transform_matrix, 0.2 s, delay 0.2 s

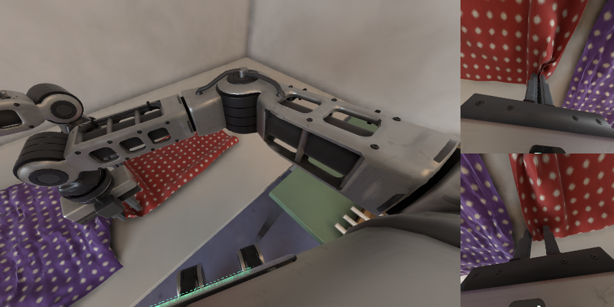R 311 174 825, 0 0 -100, 39 -92 0, 24. L 457 213 829, 0 0 -100, -39 92 -1, 3. Base. Head -17 52. Camera 112 -22 1213, 59 -18 -78, -30 -96 0
right matrix: 0.921 0.390 -0.003 0.311 0.390 -0.921 0.001 0.174 -0.002 -0.002 -1.000 0.825; gripper: 0.024
left matrix: -0.922 -0.388 0.004 0.457 -0.388 0.922 -0.005 0.213 -0.002 -0.006 -1.000 0.829; gripper: 0.003
base: 0.000 0.000 0.000
head: -0.301 0.900

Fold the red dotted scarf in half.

right matrix: 0.921 0.390 0.010 0.316 0.390 -0.921 0.007 0.168 0.012 -0.003 -1.000 0.867; gripper: 0.032
left gripper: 0.004
